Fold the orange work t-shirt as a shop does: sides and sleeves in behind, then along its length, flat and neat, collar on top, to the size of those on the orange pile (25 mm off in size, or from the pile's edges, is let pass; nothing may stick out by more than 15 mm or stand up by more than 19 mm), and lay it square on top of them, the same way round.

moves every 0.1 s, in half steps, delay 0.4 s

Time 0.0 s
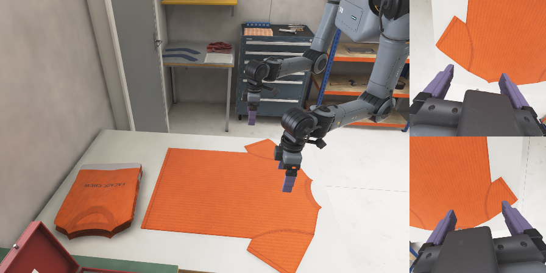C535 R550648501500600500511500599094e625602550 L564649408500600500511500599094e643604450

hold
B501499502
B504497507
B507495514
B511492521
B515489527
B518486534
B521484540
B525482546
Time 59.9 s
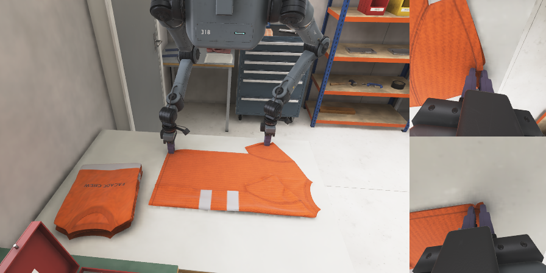C535 R456709519500600500511501599007e480607593 L582709533500600500511500599008e633590572

hold
hold
L502504496498500499490
hold
hold
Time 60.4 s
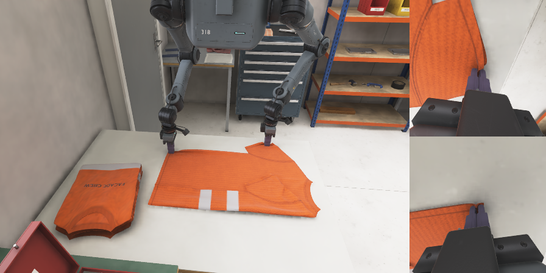C535 R456709518500600500511500599005e480608592 L582709532500600501511499599005e633590571

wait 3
Le507504488
L499504497e527506461
Le539506441
Le539506432
Le534504432
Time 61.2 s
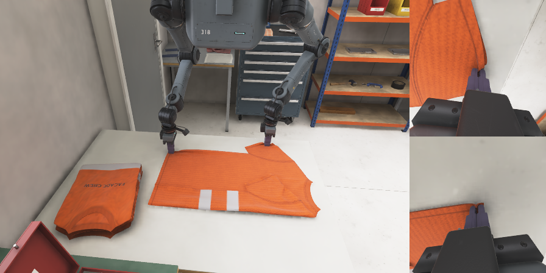C535 R456709518500600500511500599005e480608592 L582709532500600500511500599004e633591570

Le529504434
Le525506434
Le520506435
Le517504438
Le511504442
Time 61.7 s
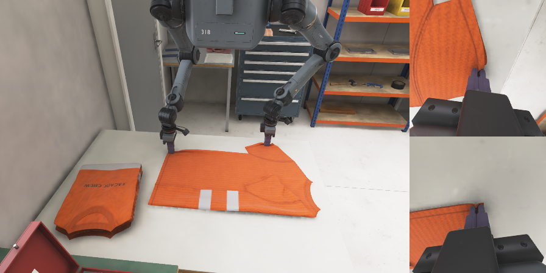C535 R456709518500600500511500599005e480608592 L582709532500600500511500599004e643592553

Le508504443
L503504499e506504444
Le503504445
Le500504446
Le498504447
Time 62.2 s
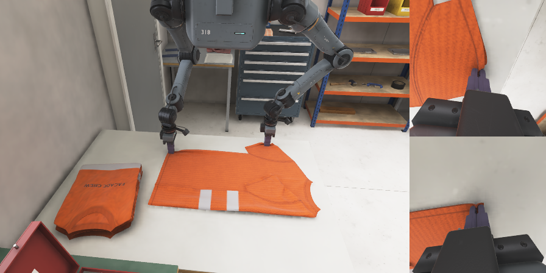C535 R456709518500600500511500599005e480608592 L582709532500600500511500599004e647593536

Le495504448
Le494504450
Le492504451
Le490504451
Le488504450
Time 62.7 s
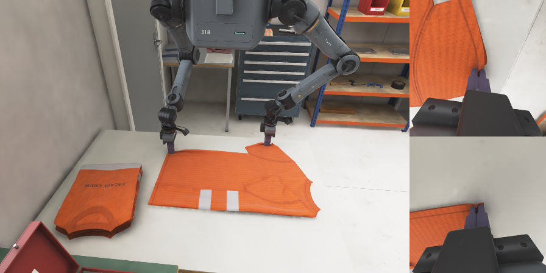C535 R456709518500600500511500599005e480608592 L582709532500600500511500599004e648593522

R501504498 Le487504453
R500500496 L502494496
R500494494 L502484494
R502490496 L502478496
R501490498 L501476498
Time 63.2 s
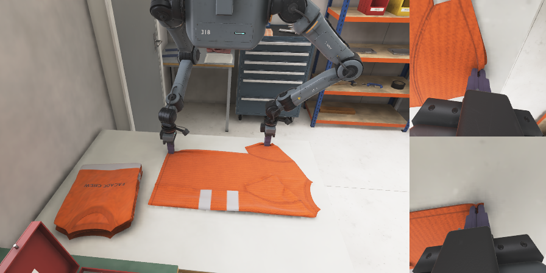C535 R456709518500600500511500599005e480608592 L582709532500600500511500599004e645594509

R498490499 L499474497
R499488497 L499470497
R499488497 L499466493
R499486497502500501500 L499464491
R500484496 L498462488503500499500e513476488
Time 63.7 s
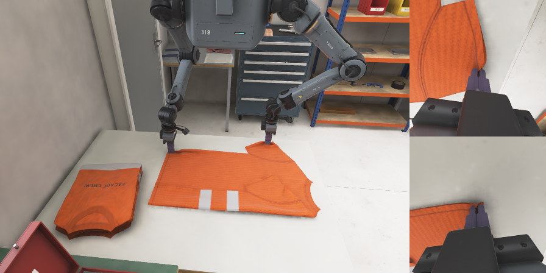C535 R456707517501600500511500599004e480607592 L582704531500600500511500599004e647591508

R500484494504500500500 L498460484504500500500
R499484493506500500500 L498458480506500500500
R497482490507500499500 L496458477509500499500
R496482488507500499500 L496456472509500499500
R498482484509500499500 L496456468509500499500
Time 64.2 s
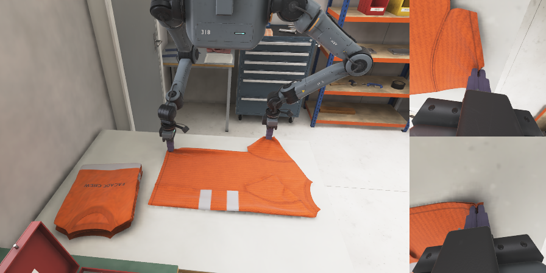C535 R456703516500600501511499599004e477607593 L581694529500600501511499599004e651584506

R499484487509500499500 L497456464510500497500
R498484484509500499500 L497458460510500497500
R499484482509500499500 L497460455510500497500
R498482480509500499500 L494462450510500497500
R496484479510500497500 L494464446510500497500e477498445
